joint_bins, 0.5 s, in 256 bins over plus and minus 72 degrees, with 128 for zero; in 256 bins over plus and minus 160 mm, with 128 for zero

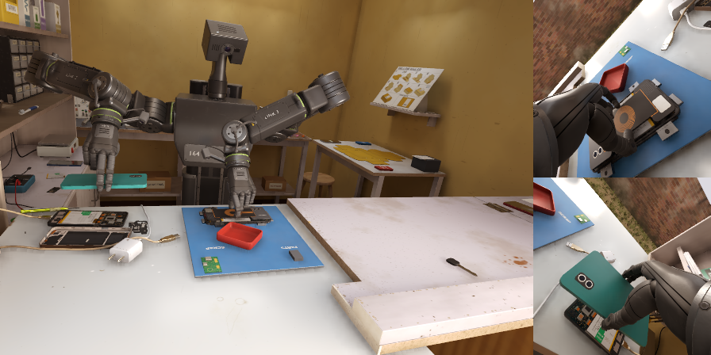R joints 135 58 -124 117 80 -62 50, 518 -238 104, 3 -7 -100, 99 15 2, 72, tips 13 -2 105, 20 82 105, 5 82 105, -9 36 47, -19 35 43. L joints 124 21 -123 119 71 -68 110, 482 48 16, 0 0 -100, -99 -15 0, 27, tips 13 -13 92, 13 -66 92, 5 -37 54, -9 -35 48, -18 -35 44. Torso joints 667. Base. Camera 1260 -37 375, -93 19 -31, 16 98 12

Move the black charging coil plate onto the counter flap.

128 128 128 128 128 128 128 180 128 128 128 128 128 128 128 128 128 128 128 128 128 128 128 129 129 129 128 130 127 126 38 128 126 127 129 129 127 128 127 127 128 127 127 128 128 128 128 128 128 128
